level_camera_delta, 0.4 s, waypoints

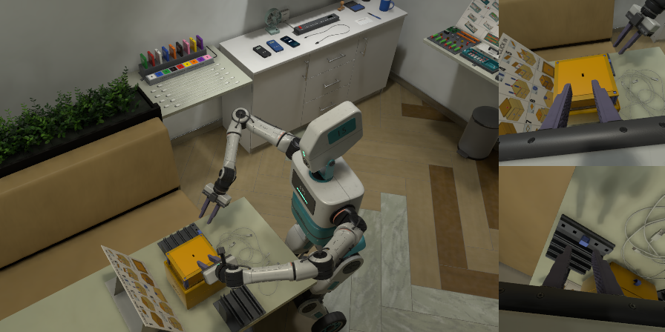R -177 1795 1365, -40 87 -30, 81 18 -56, 38. L -144 1585 998, -46 62 64, 81 0 58, 38. Base. Camera 1906, 1 72 69, 100 -2 0

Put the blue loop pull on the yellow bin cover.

R500528494476536494500 L500500500500500500500 B500500500
